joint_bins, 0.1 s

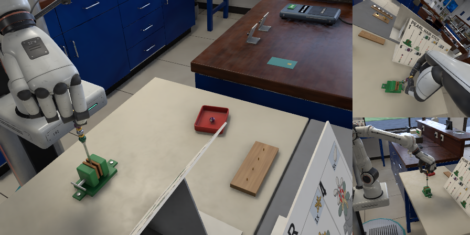R joints 25 -18 121 -5 47 -23, 499 -161 185, -1 1 -100, 95 -31 -1, 0, tips 25 51 154, 26 80 156, 9 64 90, -15 60 80, -31 59 73. Torso joints 409. Camera 992 -451 579, -49 62 -61, 82 57 -8

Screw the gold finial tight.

121 127 129 104 130 166 0 128 128 128 128 128 128 128 128 128 128 128 128 128 128 128 128
